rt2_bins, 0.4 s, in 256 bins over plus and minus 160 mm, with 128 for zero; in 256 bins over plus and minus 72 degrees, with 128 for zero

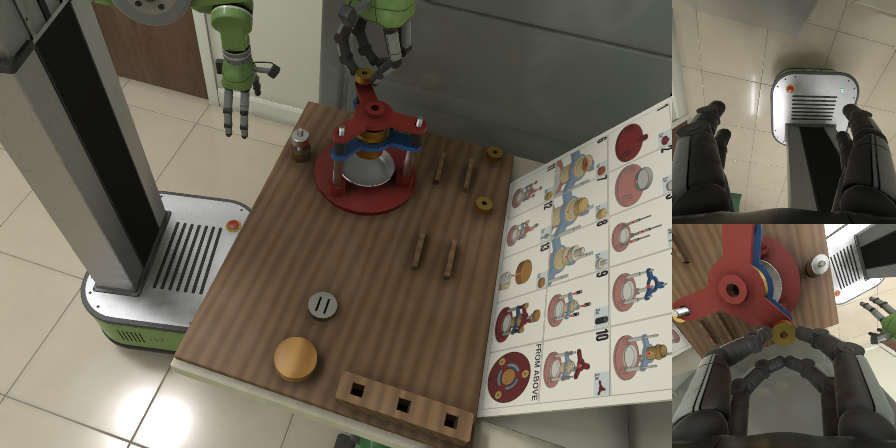R 492 -71 1035, 0 0 -100, -88 48 0, 22, tips 18 -19 146, 18 19 146, -18 7 142, -18 -6 142. L 208 161 696, 0 0 -100, 0 -100 0, 126, tips 18 74 147, 18 -74 147, -18 -74 147, -18 74 147. Base. Camera 483 -732 1526, -2 58 -81, 99 11 6

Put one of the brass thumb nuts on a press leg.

0 134 117 128 128 128 37 240 128 128 128 128 128 128 128 128 128 128 128 128 128 128 128 128 128 128 0 128 128 128 128 128 128 128 128 128 128 128 128 128 128 128
